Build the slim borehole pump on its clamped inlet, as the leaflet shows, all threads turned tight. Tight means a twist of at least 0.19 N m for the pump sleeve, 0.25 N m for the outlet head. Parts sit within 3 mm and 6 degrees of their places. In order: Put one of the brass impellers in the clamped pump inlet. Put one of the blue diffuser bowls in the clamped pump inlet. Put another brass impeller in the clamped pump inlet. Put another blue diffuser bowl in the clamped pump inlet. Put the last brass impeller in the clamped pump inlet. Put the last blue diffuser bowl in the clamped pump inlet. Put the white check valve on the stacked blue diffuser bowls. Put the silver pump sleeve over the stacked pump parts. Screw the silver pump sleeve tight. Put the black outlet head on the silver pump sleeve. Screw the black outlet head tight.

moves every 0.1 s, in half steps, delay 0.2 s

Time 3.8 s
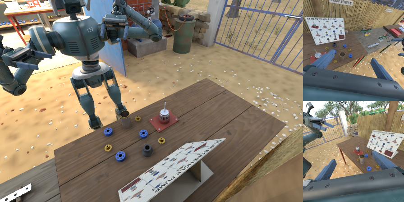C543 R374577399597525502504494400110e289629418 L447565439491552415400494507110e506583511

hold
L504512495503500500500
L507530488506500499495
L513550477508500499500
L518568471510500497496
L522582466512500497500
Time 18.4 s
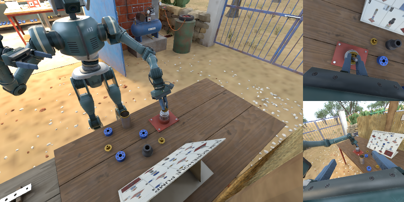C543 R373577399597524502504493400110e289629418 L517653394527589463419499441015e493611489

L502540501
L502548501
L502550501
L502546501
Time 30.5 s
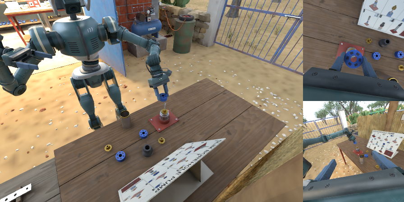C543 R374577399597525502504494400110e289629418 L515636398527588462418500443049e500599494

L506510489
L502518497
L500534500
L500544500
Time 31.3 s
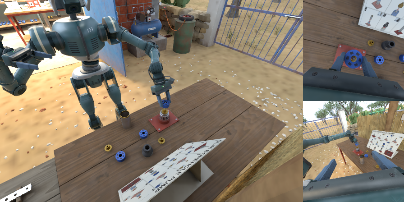C543 R374577399597525502504494400110e289629418 L518646394527588462418500443049e497602491

L502540501
L500532500
L500522500
L500514500
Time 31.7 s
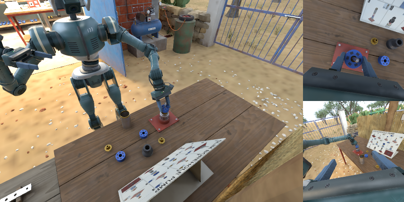C543 R374577399597525502504494400110e289629418 L518656394527588462418500443049e496606491

L500508500
L500510500500498500500
L500506500
hold
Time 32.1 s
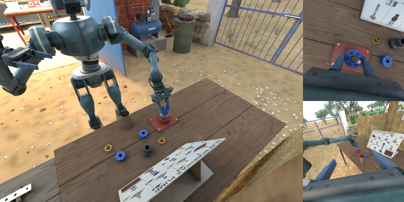C543 R374577399597525502504494400110e289629418 L518659394527588462418500443049e495607490

hold
L500502500500500500515
L500498500
L500496500
hold
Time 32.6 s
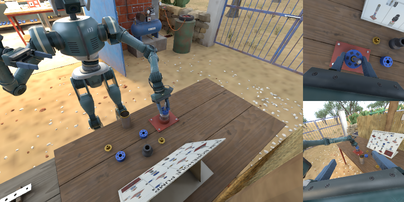C543 R374577399597525502504494400110e289629418 L518660394527588462418500442053e495608490

hold
hold
R513516490502504504500 L490484513500498500500
R526536480504510508495 L482468526500494500500
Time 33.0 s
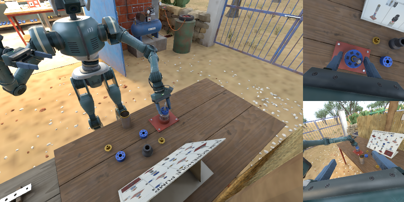C543 R374577399597525502504494400110e289629418 L518659394528588462418500442064e495607490

R539554467507514513500 L477452543500490500500
R548566459509518517493 L477444555498486499500
R554576454510522520500 L496444570498484499500
R558580452510524520496 L521452583500482500500
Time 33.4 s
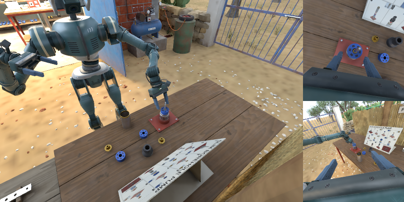C543 R380585393595532496497498400101e288628418 L514652400530588463422500438064e498606496

R560582450510524520500e525496474 L545464589500482500500
R558584449510524520497e542504472 L558474589500484500500
R558584449511524521500e553510471 L563480588500484500500
R558582449511524521496 L562480582498484499500
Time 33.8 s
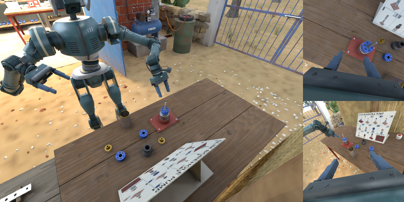C543 R392602383588546484480503402094e290626414 L519642417535587466430500428064e503601510

R560582450508524522500 L556482575498486499500
R558582452508524522496 L549484564498488499500
R558582452511524521500 L540486552501490498500
R557582451511524521496 L531490542501492498500
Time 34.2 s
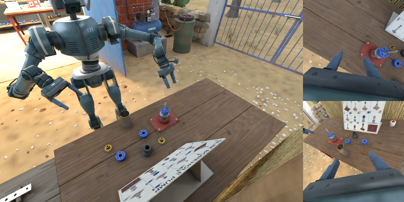C543 R405620373576560474463506407086e302629408 L532638434539587469438499421064e505596526

R558582449510522520500 L517494524
R557582451510522520496
R558580452510524520500
R557580453510524520500
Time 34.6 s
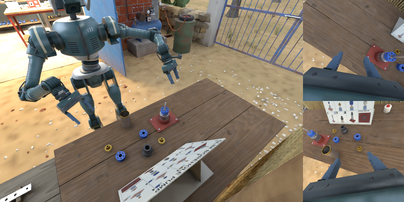C543 R417638362561573468448506415078e319631405 L537637442541586471442500419064e504593533

R555574456509520517500
R548568462506516515496
R540560468506514512500 L500500500
R530552475506514512500e552478492
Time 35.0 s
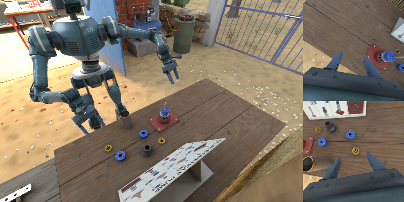C543 R428654353545582465435504424074e337631403 L537637441541586471442500419064e504593533

R519540482506514512500e540474488
R509528489504512511500e527478491
R502516497503508505500
hold
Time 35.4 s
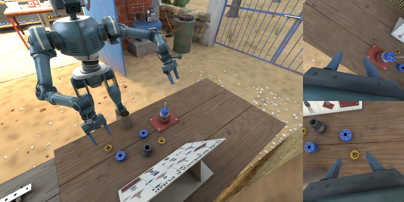C543 R434664348534587465428501431074e348626401 L537637441541586471442500419064e504593533

R500500500
hold
hold
R505510497500500500491e502492494
R509524492500500500477e506486492
